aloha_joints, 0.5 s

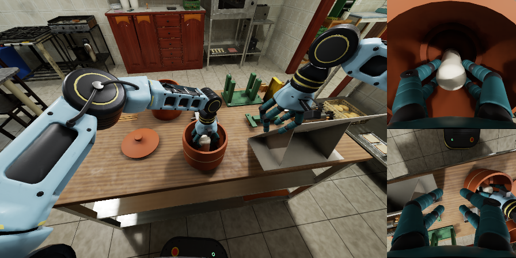R joints 114 59 -97 108 109 -94 -40, 442 -229 299, 0 10 -99, 1 99 10, 29, tips 19 -23 131, 19 23 131, -19 23 131, -19 -22 131. L joints 103 -3 -124 66 119 -65 163, 509 -29 112, 0 0 -100, 25 -97 0, 36, tips 18 26 131, 19 -26 131, -19 -28 131, -19 26 131. Torso joints 733. Base. Camera 133 2 612, 67 3 -74, 5 -100 0
[1.801, -0.049, -2.169, 1.156, 2.069, -1.139, 2.842, 0.33, 0.018, 0.026, 0.131, 0.019, -0.026, 0.131, -0.019, -0.028, 0.131, -0.019, 0.026, 0.131, 1.990, 1.037, -1.700, 1.884, 1.910, -1.645, -0.698, 0.26, 0.019, -0.023, 0.131, 0.019, 0.023, 0.131, -0.019, 0.023, 0.131, -0.019, -0.022, 0.131, 0.733, 0.000, 0.000, 0.000]

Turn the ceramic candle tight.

[1.771, -0.032, -2.121, 1.154, 2.011, -1.171, 2.459, 0.14, 0.018, -0.003, 0.118, 0.019, 0.016, 0.109, -0.019, 0.014, 0.109, -0.019, -0.015, 0.110, 1.990, 1.038, -1.700, 1.885, 1.911, -1.645, -0.697, 0.27, 0.019, -0.023, 0.131, 0.019, 0.023, 0.131, -0.019, 0.023, 0.131, -0.019, -0.023, 0.131, 0.733, 0.000, 0.000, 0.000]
